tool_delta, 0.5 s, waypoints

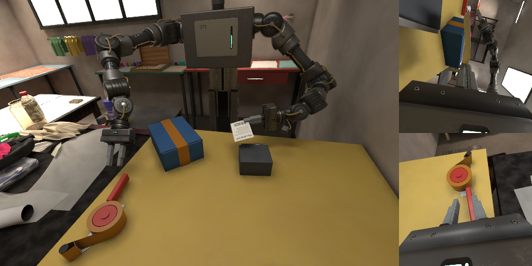R -341 428 503, -9 67 -74, -99 0 13, 30. L 171 413 704, -99 12 1, -12 -99 1, 0. Base. Camera 1366, -4 54 84, 100 8 0

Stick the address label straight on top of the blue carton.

R500500500500500500500 L500499499500500500500 B500500500
